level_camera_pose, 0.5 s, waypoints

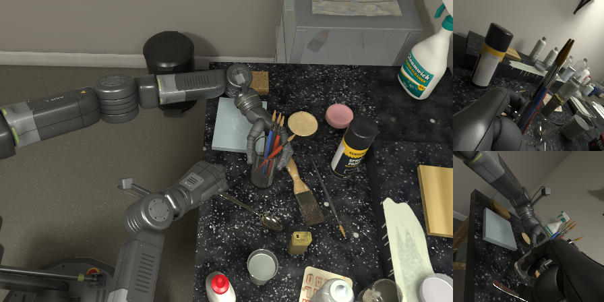R -28 791 400, 34 91 22, 53 -38 76, 20, tips 15 29 124, 24 64 126, 6 63 126, -10 41 63, -21 40 56. L 99 796 470, -18 37 -91, -98 0 19, 55, tips 15 -11 124, 21 -81 125, 4 -82 125, -12 -81 122, -28 -77 109. Camera 893, 1 85 53, 100 -1 0
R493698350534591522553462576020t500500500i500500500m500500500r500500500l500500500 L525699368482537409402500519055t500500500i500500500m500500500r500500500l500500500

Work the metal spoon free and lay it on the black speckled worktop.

R491693347534592522553462576019r500500503l500500503 L525700368483538409402500518041t502462491i500521496m500512498r500506499
